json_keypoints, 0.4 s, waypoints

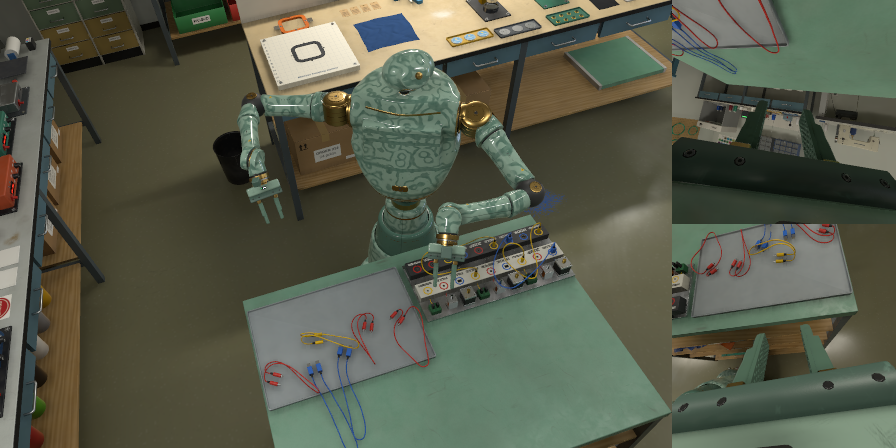R 461 -379 241, 57 41 -71, 58 -82 -1, 40. L 599 208 194, 82 4 -57, -5 100 -1, 40. Base. Camera 1559 231 1640, -60 -22 -77, -23 97 -9
{"right": {"points": [392.6, -429.0, 326.4, 443.6, -354.9, 241.5, 478.2, -403.6, 240.8]}, "left": {"points": [501.0, 202.9, 262.5, 597.9, 237.6, 193.9, 601.0, 177.8, 194.2]}, "base": [0.0, 0.0, 0.000]}

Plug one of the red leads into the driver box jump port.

{"right": {"points": [392.5, -428.6, 326.5, 443.5, -354.4, 241.7, 478.1, -403.2, 241.0]}, "left": {"points": [500.7, 203.2, 262.9, 597.5, 237.8, 194.2, 600.7, 178.1, 194.6]}, "base": [2.0, -11.1, 0.000]}
